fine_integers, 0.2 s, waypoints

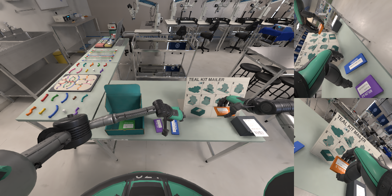R 419 -423 981, 9 -1 -100, 100 -1 9, 50, tips 14 14 124, 21 78 126, 4 78 125, -13 78 122, -28 74 109. L 414 -160 887, 33 1 -94, -4 100 0, 88, tips 15 5 124, 21 -98 126, 4 -99 125, -12 -99 122, -28 -99 105. Base. Head 0 45. Camera 92 0 1425, 69 0 -73, 0 -100 0
41921,-42326,98136,21764,21602,876,4978,1424,1365,12403,2105,7838,12567,417,7847,12525,-1266,7815,12204,-2758,7393,10917,41449,-15959,88711,-545,28023,67,8812,1497,490,12411,2078,-9789,12560,407,-9856,12525,-1220,-9865,12187,-2780,-9887,10518,0,0,0,7,7871

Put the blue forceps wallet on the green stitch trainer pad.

41874,-42326,98174,21771,21624,827,3495,1420,3468,12010,2097,6673,12334,451,7144,12331,-1181,7600,12123,-2751,7377,10916,43451,-18757,88111,674,27848,-144,8790,1548,554,12392,2088,-9882,12470,409,-9886,12516,-1217,-9881,12185,-2795,-9897,10555,31,26,1,-1,7868
